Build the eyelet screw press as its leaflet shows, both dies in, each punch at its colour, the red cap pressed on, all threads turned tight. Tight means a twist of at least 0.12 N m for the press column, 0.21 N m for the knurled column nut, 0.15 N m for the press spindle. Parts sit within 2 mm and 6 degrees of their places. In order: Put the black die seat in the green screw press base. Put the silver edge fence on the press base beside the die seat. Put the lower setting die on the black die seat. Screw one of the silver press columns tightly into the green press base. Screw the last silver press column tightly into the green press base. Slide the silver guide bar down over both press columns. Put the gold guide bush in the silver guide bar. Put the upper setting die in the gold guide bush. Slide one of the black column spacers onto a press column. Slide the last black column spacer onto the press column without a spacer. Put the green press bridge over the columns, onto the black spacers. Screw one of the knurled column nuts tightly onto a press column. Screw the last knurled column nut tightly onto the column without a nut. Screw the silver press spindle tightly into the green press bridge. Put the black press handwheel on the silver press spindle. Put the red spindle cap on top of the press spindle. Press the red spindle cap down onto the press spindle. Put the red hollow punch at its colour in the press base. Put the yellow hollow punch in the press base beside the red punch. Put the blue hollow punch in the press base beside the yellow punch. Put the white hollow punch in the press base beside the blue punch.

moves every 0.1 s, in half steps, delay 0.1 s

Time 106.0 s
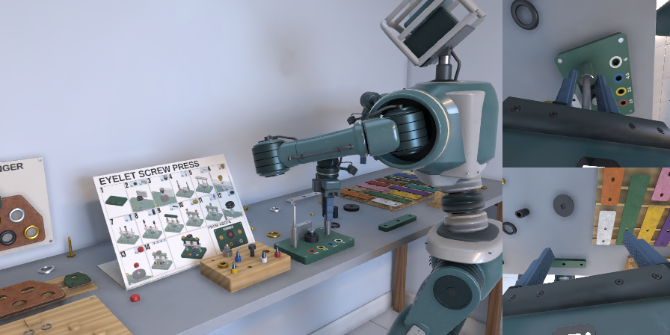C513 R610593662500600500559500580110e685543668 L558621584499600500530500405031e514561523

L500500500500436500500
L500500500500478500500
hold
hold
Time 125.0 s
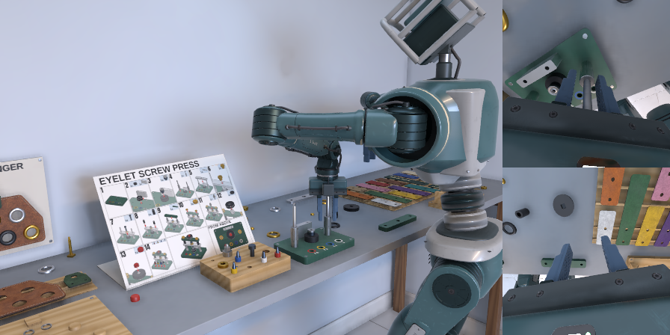C513 R610593662500600500559500580047e685542667 L558622585499600500600500490032e513541530

R481514512500512500500 L500468500500498500500
R469522519500522500500 L499444498500494500500
R458530524500532500500 L497422495500488500500
R450536529502542499500 L491408489500482500500
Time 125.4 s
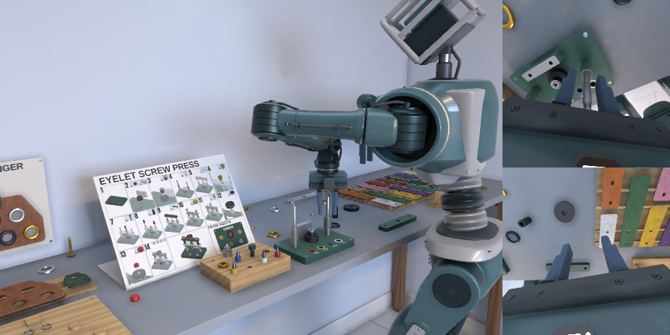C513 R605596665500600500569500572047e679544670 L557613584499600500600501493032e513535527

R446538531502548499500 L484402482500478500500
R445538532503552501500 L471416464499474498500
R446538534503552501500 L452442442499474498500e492466411
R447536533501552502500 L440468427500474500500
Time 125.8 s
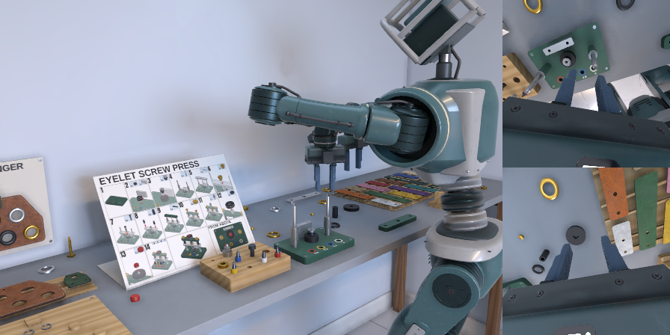C513 R594604672501600500591499542047e666547672 L552594578500600500599500511032e511525513

R448536530501552502500 L434484421500472500500
R450534529503552501500e447512502 L433492419498472501500
R452534530503554501500e446510501 L432494417498472501500
R452534530503552501500e447514498 L433494419500472500500
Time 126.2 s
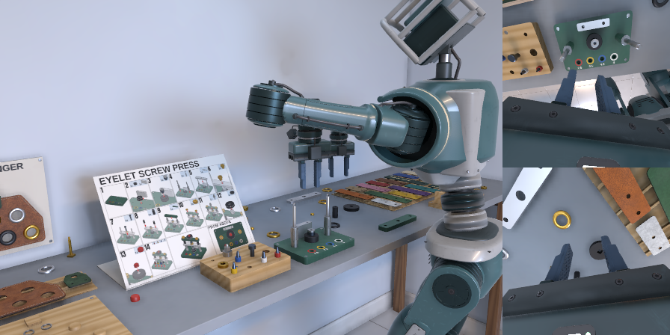C513 R582612679500600500600500503047e655550673 L538590560500600500595500531032e512527487

R451534531501552502500e446514496 L434494421500472500500
R449534532501552502500e444518493 L433492422500474500500
R449536532503552501500e439520489 L431492420498474501500
R448538530503552501500 L435496422498476501500
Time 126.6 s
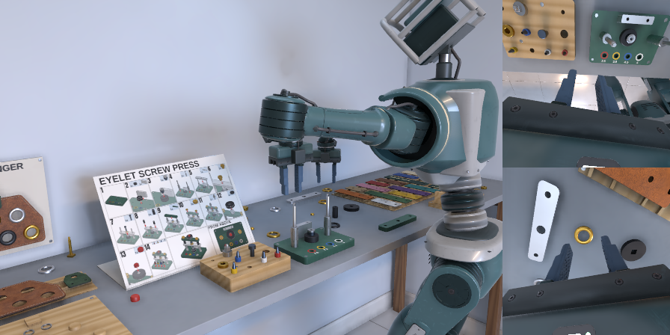C513 R569621687500600500591499459047e641554671 L521588540500600500585500553032e521532464

R446536531503550501500 L442502433500480500500
R449534532501546502500 L456514448500486500500
R452532530501540502500 L470532467498488501500
R459528525503532501500 L485532483498492501500
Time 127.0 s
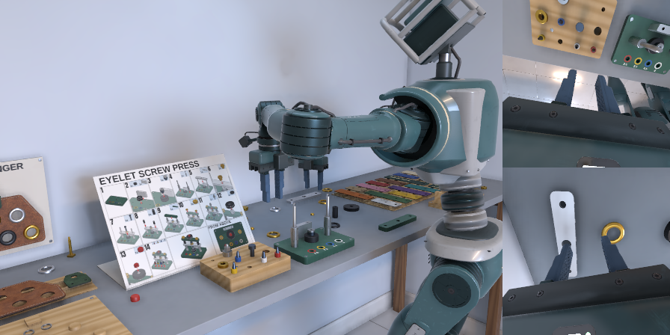C513 R559628692500600499574499432047e626559666 L512590528500600501578499562032e527537454

R465522519503524501500 L495516496
R478514514501516502500
R490508506
hold
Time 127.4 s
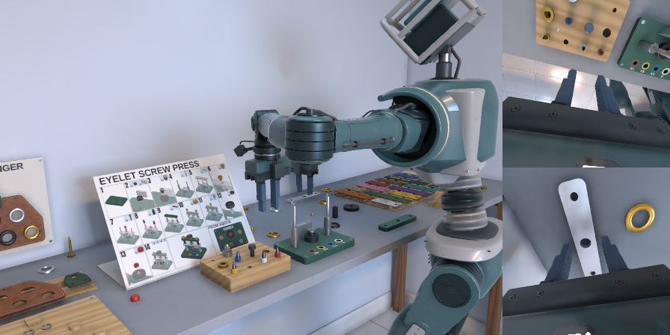C513 R553632696500600500561500421047e617561661 L511594527500600500577500564032e528537454

hold
hold
R499506498
R498516497
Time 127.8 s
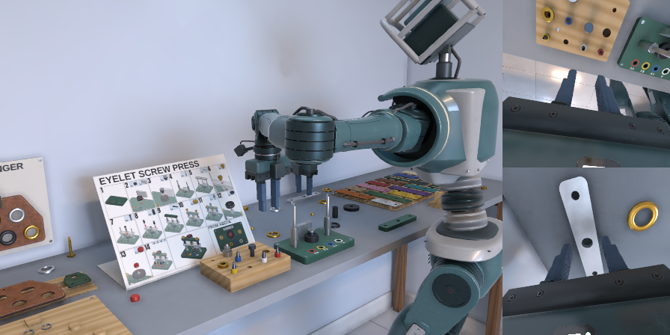C513 R553633696500600500562500421047e617561661 L511593527500600500577500564032e527537454

R498522497
R499522498
R500514500
hold
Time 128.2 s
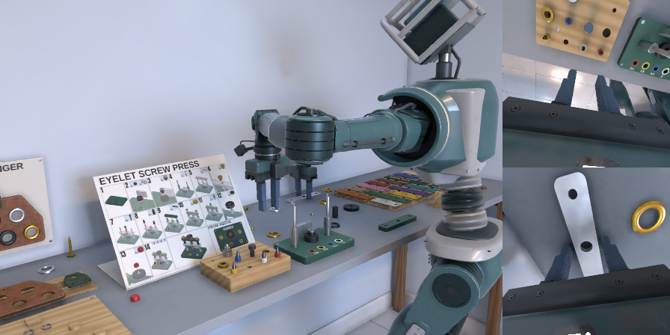C513 R552637696500600500562500421047e615563659 L511593527500600500577500564032e527537454

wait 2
R500500500500500500460
R500500500500500500460
R500500500500500500460
R500500500500500500463
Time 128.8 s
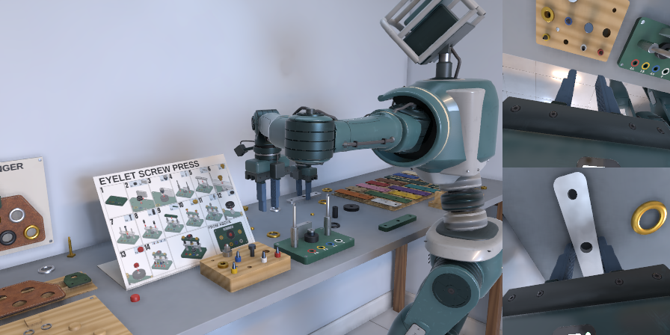C513 R552637696500600500562500421035e615563659 L511593527500600500577500564032e527537454

hold
hold
R499488498
R500468496
R499452479
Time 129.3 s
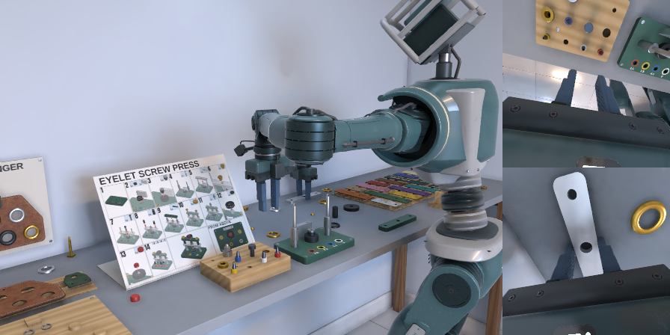C513 R552636695500600500562500421035e617562660 L511593527500600500577500564032e527537454

R495442451
R497444427
R494448412
R495458402
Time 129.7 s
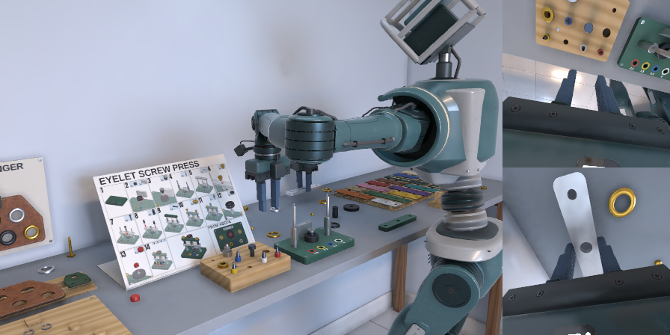C513 R552624683500600500562501421035e625556666 L511593527500600500577500564032e527537454

R492464397
R494468395
R493468394
R494468395
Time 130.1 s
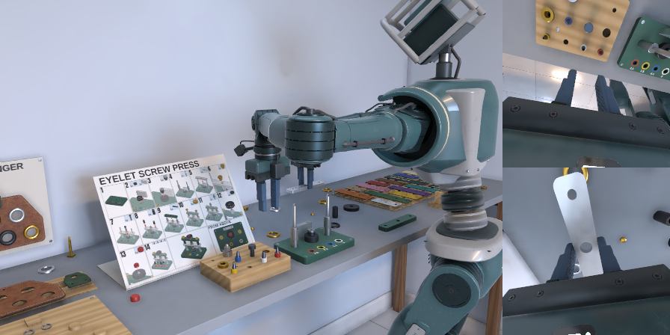C513 R551616661500600500562500421035e625554667 L511593527500600500577500564032e527537454

R493468394
R493468394500500500500
R493470394
R494470395
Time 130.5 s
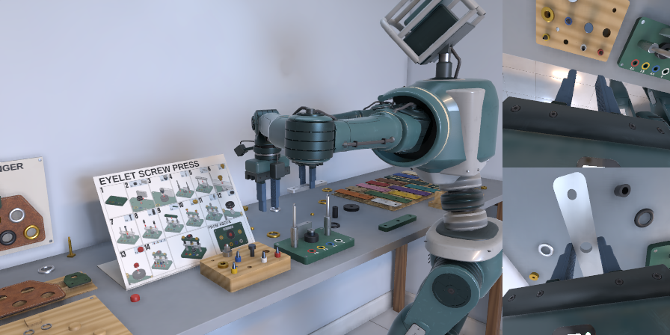C513 R550609638500600501562500421035e619553664 L511593527500600500577500564032e527537454

R496468394
R496468394
R494470395
R494470395
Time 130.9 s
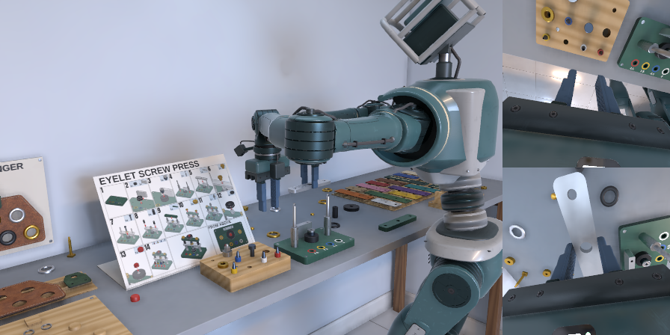C513 R550603615500600500562500421035e608551657 L511593527500600500577500564032e527537454

R496468394
R496472394
R496478394
R495486397
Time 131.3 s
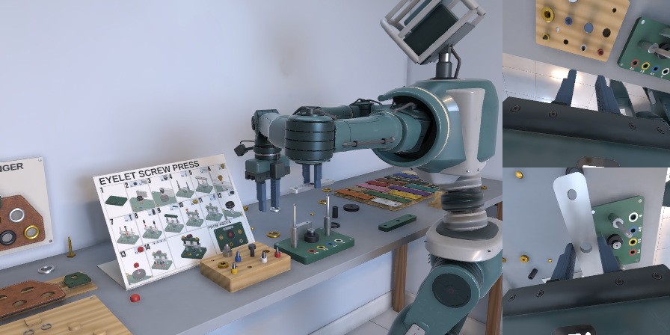C513 R549597591501600500562500421035e596549646 L511593527500600500577500564032e527537454

R496496406
R497502419499500503500
R498504436
R499502456500500500500
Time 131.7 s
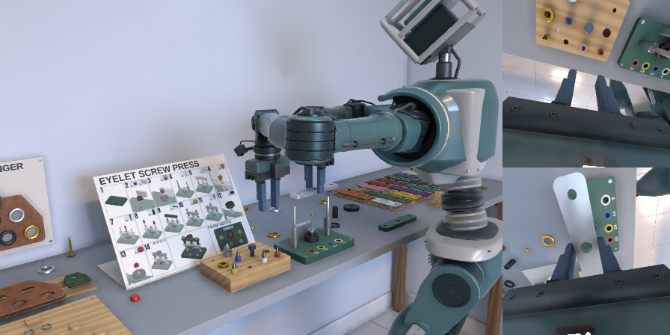C513 R548596572500600500562500421035e587549634 L511593527500600500577500564032e527537454

hold
hold
L500500500
hold
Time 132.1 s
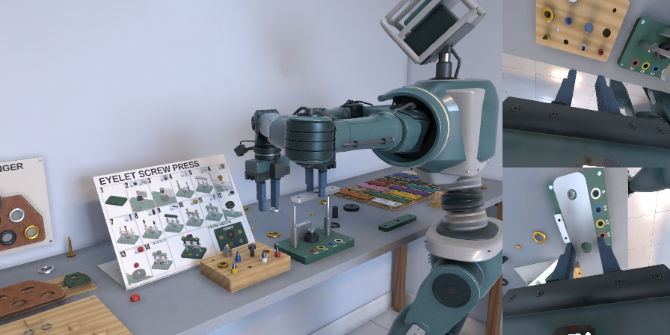C513 R548596568500600500562500421035e586549632 L511593527500600500577500564032e527537454

R498500501
R496502505
R495502510
R495502510
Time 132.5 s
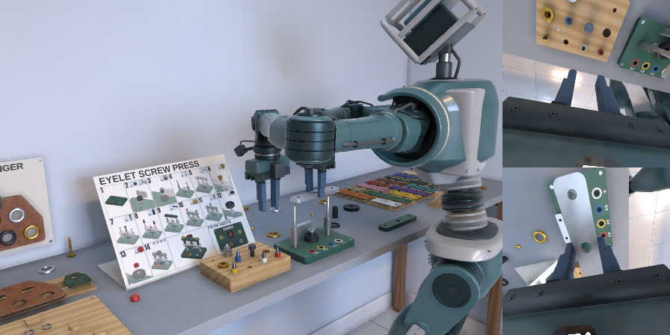C513 R547597569500600500562500421035e587549632 L511593527500600500577500564032e528537454

R495502510
R495504510
R494504509
R495506508
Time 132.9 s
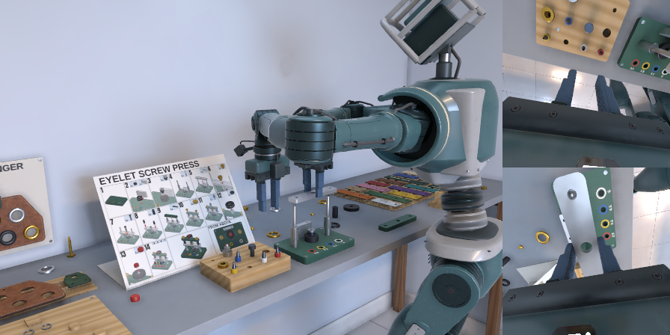C513 R546598571500600500562500421035e587549633 L511593527500600500577500564032e528537454

R497506507
R499508506
R499508503
R498510501
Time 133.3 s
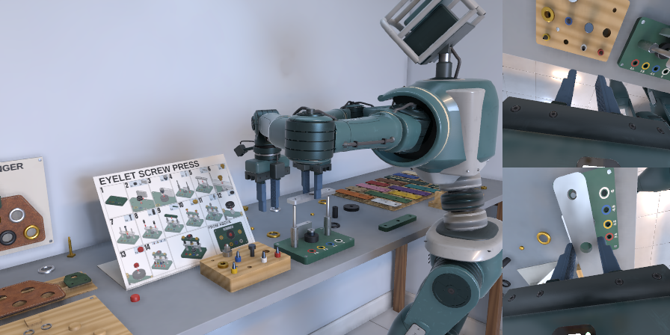C513 R546599572500600500562500421035e588550634 L511593527500600500577500564032e528537454

R500510500
R502510499
R500510500
R500510500
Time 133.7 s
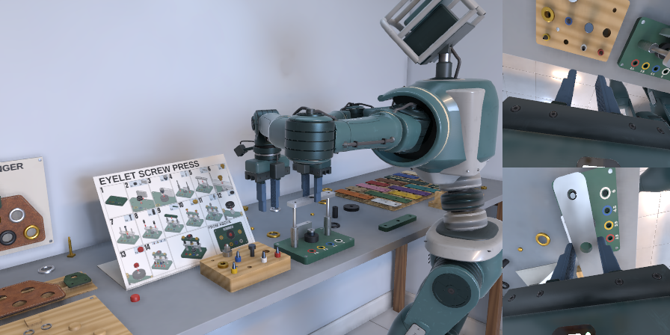C513 R545602572500600500562500421035e588551634 L511593527500600500577500564032e528537454

hold
hold
hold
R500516500
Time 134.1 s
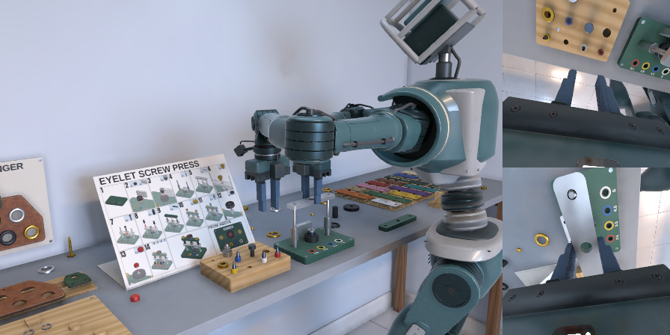C513 R545603572500600500562500421035e588552634 L511593527500600500577500564032e528537454

R500534500
R500542500
R500542500
R500538500
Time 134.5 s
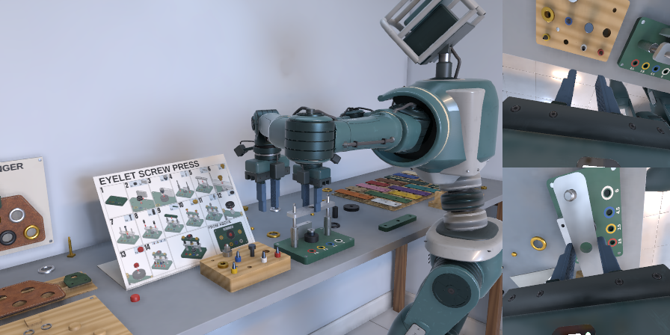C513 R545611572500600500562500421035e588556633 L511593527500600500577500564032e528537454

R502532499
R500524500
R500518500
R502510499
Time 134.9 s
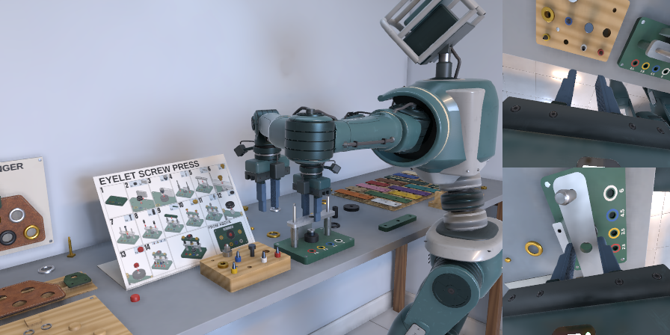C513 R545617572500600500562500421035e589559633 L511593527500600500577500564032e528537454

hold
hold
R500500500
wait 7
R500500500500500500510 L500500500500500500508
hold
hold
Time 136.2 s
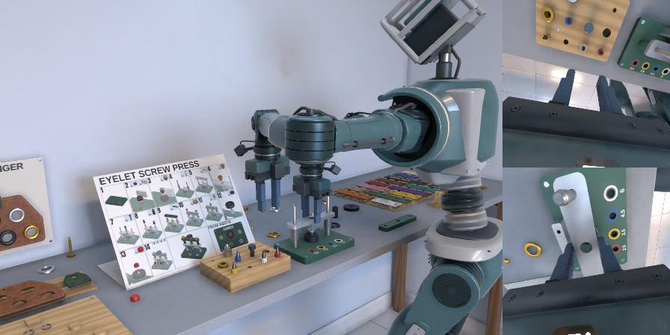C513 R545617572500600500562500421045e589559633 L511593527500600500577500564040e528537454

L500502500
R500496500 L498502501
R501476502 L493508500500498500500
R503452505 L487512498500496500500
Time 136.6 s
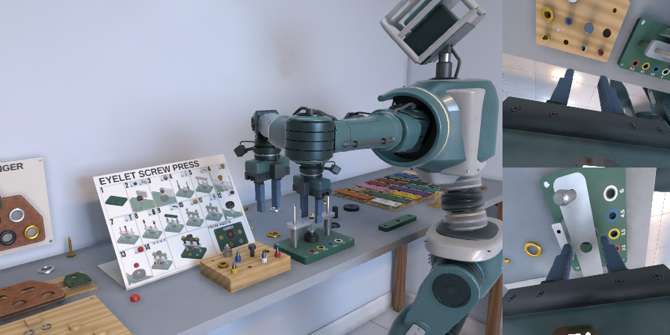C513 R545615572500600500562500421045e589558633 L510594527500600500577500564040e527537454

R513434518 L485516498500494500500
R527428535 L482518497500494500500
R538432554 L480520498500492500500
R548444566 L477522498500490500500
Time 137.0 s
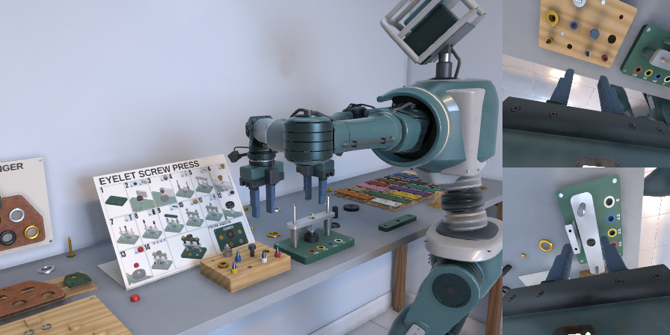C513 R552599582500600500562500421045e593550641 L505599527500600500573500569040e527538455

R555462577499500498500 L475526497500488500500
R558478582 L472528496500486500500
R562490584 L470528497500486500500
R563496586 L471528495500484500500
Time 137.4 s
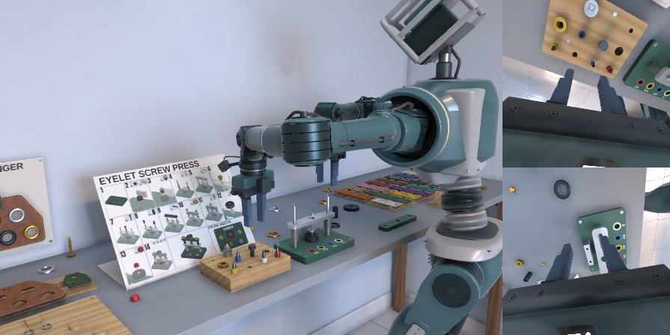C513 R563594597500600500562500421045e608548657 L500604526500600500566500575040e526539456

R563498586 L471528495500484500500
R563498586 L471528495500484500500
R562498584 L470528497501486502500
R562498584499500498500 L472528496500486500500
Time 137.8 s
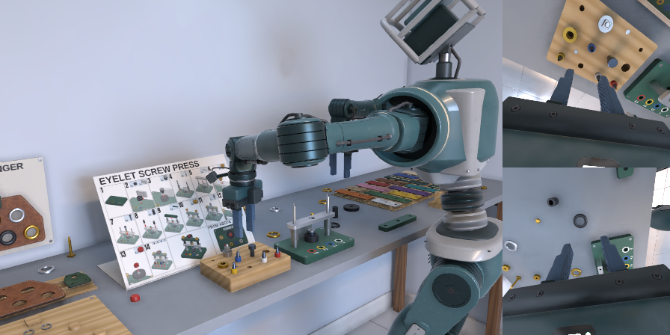C513 R577594616500600500562500421045e629548669 L493610525500600500557500582040e524540458

R563496586 L472526496500484500500
R564496587 L472526496500484500500
R563498586 L474526495498488501500
R563498586 L475526497501488502500
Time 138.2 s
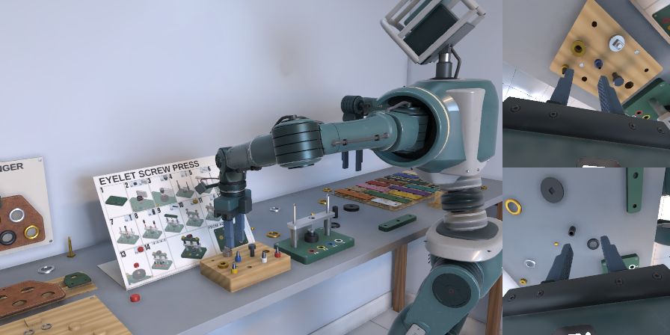C513 R593593637500600500562500421045e655547673 L487617524500600500547500588040e522541461

R563498586 L477524498501488502500
R561498582 L481522496500490500500
R556498576 L483522496500492500500
R551498567 L485520498500494500500
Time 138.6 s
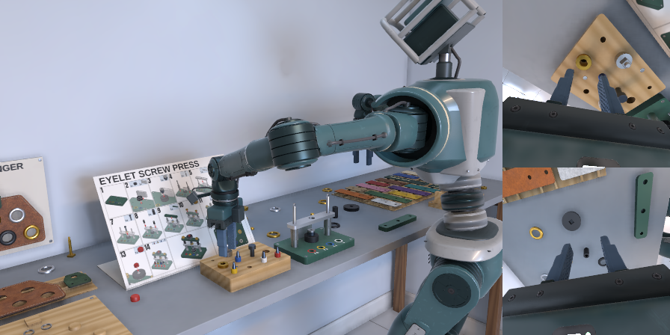C513 R604593653500600500562500421045e676545670 L483622523500600500540500592040e521542463

R541498555 L487516498500496500500
R530498540 L489512497500496500500
R516498523 L493508500
hold
